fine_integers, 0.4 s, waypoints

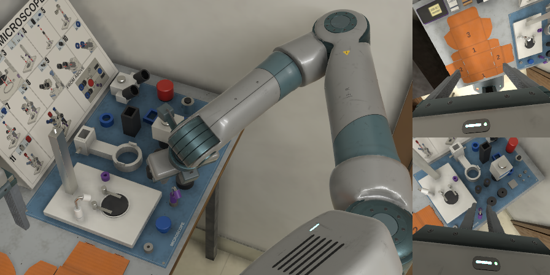R 518 -358 914, 38 -23 -90, -54 -84 -2, 30. L 589 32 1092, 0 0 -100, 0 -100 0, 128. Base. Camera 31 258 1969, 35 -54 -77, -84 -55 0
51762,-35789,91408,28312,-8430,6652,3039,58866,3190,109204,-31395,-3,32,12800,0,0,0

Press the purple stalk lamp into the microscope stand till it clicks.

51741,-35844,83756,28413,-8070,6726,3039,58862,3182,109200,-31394,-3,44,12800,3,5,4
